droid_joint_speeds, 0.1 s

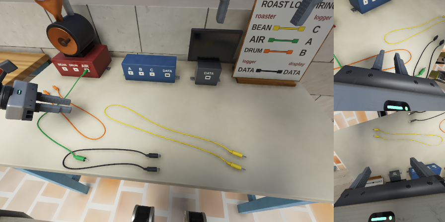R joints 142 29 -110 92 -45 97 -122, 386 -116 348, 0 0 -100, 0 100 0, 110. L joints 111 102 -123 109 -51 52 -69, 382 359 87, 42 -64 -64, -84 -55 0, 28. Torso joints 397. Base. Head 5 50. Camera 117 7 415, 64 6 -77, 10 -100 0

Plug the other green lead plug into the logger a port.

[0.00, 0.00, 0.00, 0.01, 0.00, 0.00, 0.00, 0.00, -0.08, 0.18, 0.05, 0.16, 0.09, 0.47, -0.58, 0.74, 0.000, 0.000, 0.000, 0.00, 0.00, 0.00]
